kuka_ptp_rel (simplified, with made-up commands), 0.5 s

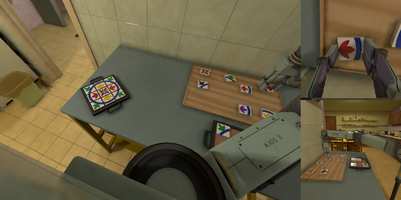R joints 52 97 -94 40 98 -93 -22, 816 -370 33, 0 0 -100, -17 99 0, 48. Torso joints 591. Base. Head 20 55. Camera 223 25 512, 54 20 -82, 35 -94 0

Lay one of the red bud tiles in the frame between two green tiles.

PTP_REL {A1 0.21, A2 1.01, A3 0.75, A4 0.28, A5 0.10, A6 -1.18, A7 0.18}
GRIP(37.5)
